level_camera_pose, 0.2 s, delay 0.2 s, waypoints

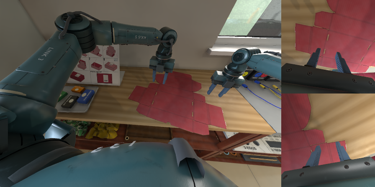R 411 371 362, -1 100 0, 93 1 -36, 46. L 101 317 409, 0 100 0, 93 0 -36, 46. Base. Head 21 46. Camera 447, 0 72 70, 100 0 0
R603593340499600500593501464046 L525579352500600500593500464046 B500500500 E500500

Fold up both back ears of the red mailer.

R604600344499600501594501465000 L517591371500600500594500465000
